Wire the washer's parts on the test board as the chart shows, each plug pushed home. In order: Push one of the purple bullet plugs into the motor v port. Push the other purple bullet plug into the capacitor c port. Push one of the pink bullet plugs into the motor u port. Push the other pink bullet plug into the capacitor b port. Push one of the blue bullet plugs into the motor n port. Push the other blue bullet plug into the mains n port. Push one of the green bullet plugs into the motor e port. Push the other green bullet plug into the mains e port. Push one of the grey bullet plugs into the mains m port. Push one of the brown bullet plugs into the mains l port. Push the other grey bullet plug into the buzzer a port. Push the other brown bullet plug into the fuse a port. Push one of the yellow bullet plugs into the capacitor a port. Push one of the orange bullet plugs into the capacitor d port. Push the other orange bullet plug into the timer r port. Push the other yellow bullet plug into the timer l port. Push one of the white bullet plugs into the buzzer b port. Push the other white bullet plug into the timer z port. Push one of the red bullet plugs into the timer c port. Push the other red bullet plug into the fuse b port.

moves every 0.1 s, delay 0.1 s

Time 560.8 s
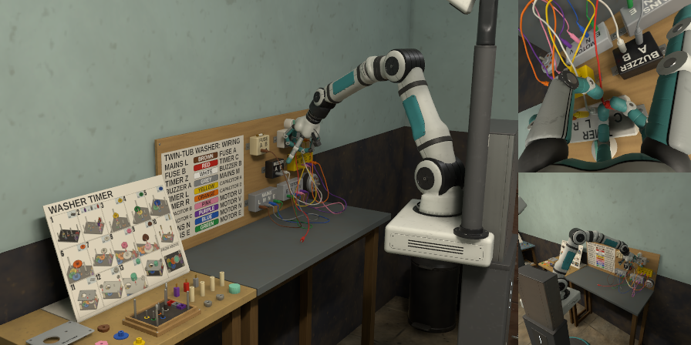C513 R528614858459580545426442535016t500483633i613463629m511511632r489512632l387463629e605530749

R497497501501500502500
R495497502503499507500m480504492r520507493
R494496503504499511500t500499500m479504492r520507493
R493496503505500511500m479505493r520508494
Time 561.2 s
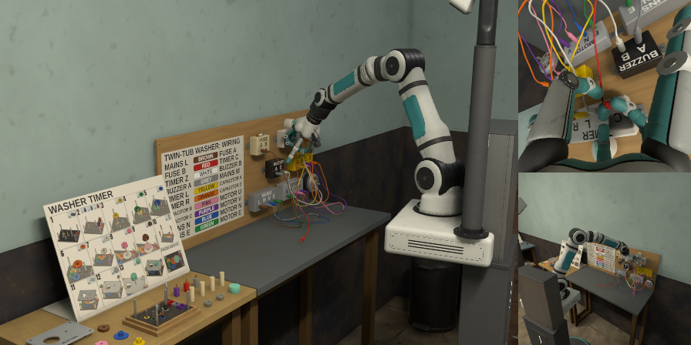C513 R527614858454576546430437534016t500483633i613463629m511511631r489511631l387463629e606529748

R493496504504500509500m479506493r521509495
R494497505503500505500m479506494
R495497504m479506493r522510495
R495497504m479507494
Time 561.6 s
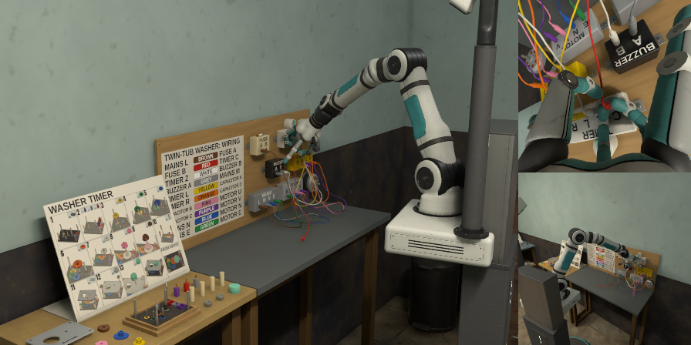C513 R526614859447569549436429531017t500482633i613463629m511511631r489511631l387463629e606529748

R495498504m478508495r522511496
R495498504
R495499504m478509495r522512496
Rm478510496r523512497
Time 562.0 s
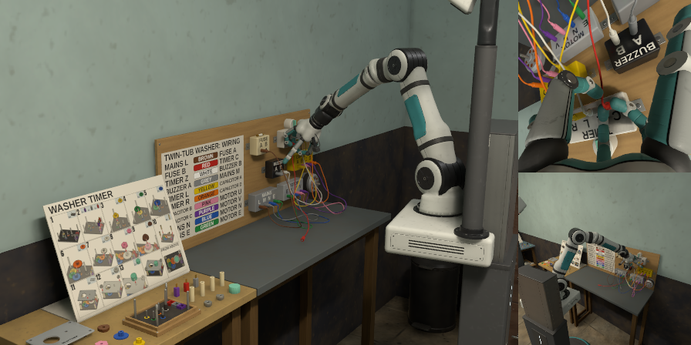C513 R526614859447569549437429531017t500482633i613463629m511511631r489511631l387463629e606529748

Rt500501500r523513497
Rm477511496
Rm477511496r523514497
Rm477512497
hold
R495499504t500498500m478515497r522517498
R497500502t500493500m481519497r519520498
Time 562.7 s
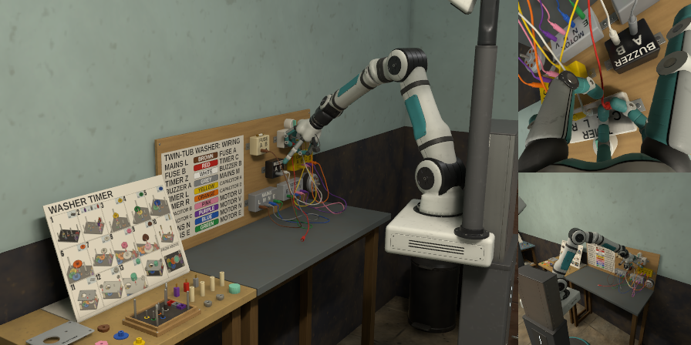C513 R526614859447569549437429531017t500483633i613463629m511512631r489512631l387463629e606529748

R499501501t500489499m484523497r516525498
R499501501t500488500m487525497r513526498
R499499501t500494500m488523497r513524497
R499497501m488520497r512521497
